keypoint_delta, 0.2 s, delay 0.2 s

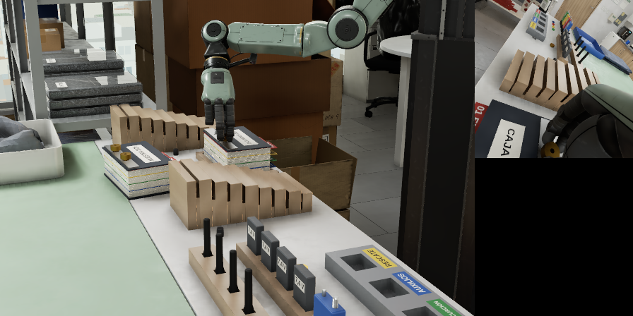R -35 473 1660, 1 100 0, 0 0 -100, 15, tips 19 40 148, 31 73 150, 8 74 149, -13 49 72. Base. Camera 583, 0 31 95, 100 1 0

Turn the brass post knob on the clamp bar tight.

R500500500512500481488500518t503519494i498489497m500493498r500502496 B500500500
